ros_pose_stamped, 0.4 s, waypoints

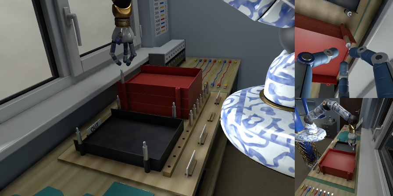R 662 -170 250, 13 -4 -99, 97 -19 13, 24, tips 0 -20 146, 17 10 146, -18 10 146. Base. Camera 152 642 519, 41 -81 -42, -90 -42 -8
pose: {position: {x: 0.6617, y: -0.1704, z: 0.2497}, orientation: {x: 0.771, y: 0.633, z: 0.035, w: 0.057}}
gripper: {position: 0.0241}
thumb: {thumb_x: 0.0000, thumb_y: -0.0201, thumb_z: 0.1461}
index: {index_x: 0.0172, index_y: 0.0097, index_z: 0.1461}
middle: {middle_x: -0.0176, middle_y: 0.0100, middle_z: 0.1464}
base: {forward: 0.0000, left: 0.0000, turn_left: 0.000}

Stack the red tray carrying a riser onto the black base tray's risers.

pose: {position: {x: 0.6227, y: -0.1740, z: 0.2294}, orientation: {x: 0.897, y: 0.427, z: 0.023, w: 0.110}}
gripper: {position: 0.0243}
thumb: {thumb_x: 0.0000, thumb_y: -0.0194, thumb_z: 0.1461}
index: {index_x: 0.0171, index_y: 0.0095, index_z: 0.1458}
middle: {middle_x: -0.0177, middle_y: 0.0101, middle_z: 0.1464}
base: {forward: -0.0002, left: -0.0001, turn_left: 0.000}
